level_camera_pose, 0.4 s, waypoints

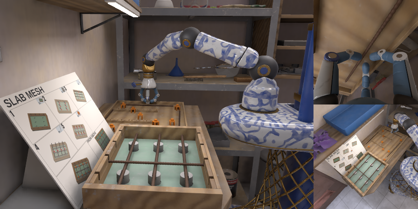R -44 368 1384, 0 100 0, 6 0 100, 21, tips 0 -19 133, 16 9 132, -16 9 132. Base. Camera 390, 0 26 97, 100 -1 0
R489592596500600500506500600021t500500500i500500500m500500500 B500500500

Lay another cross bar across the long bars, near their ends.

R489596596500600500506500600020i500500501m499500501
